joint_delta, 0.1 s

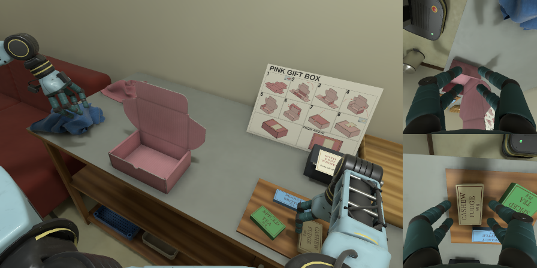R joints 111 70 -122 68 101 -82 -98, 485 -535 60, -1 0 -100, -6 100 0, 64, tips 19 -40 131, 19 40 131, -19 40 131, -19 -40 131. L joints 95 81 -77 118 109 -82 -114, 430 255 186, 19 -38 -91, 90 44 0, 26, tips 19 21 131, 19 -21 131, -19 -21 131, -19 21 131. Torso joints 602. Base. Camera 63 -389 614, 70 34 -63, 48 -88 5

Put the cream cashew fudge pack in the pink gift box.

R451499513496498537499501t500500500i500500500m500500500r500499500 L500501500502500501500501t500500499i500500500m500500500r500500500 B500500500
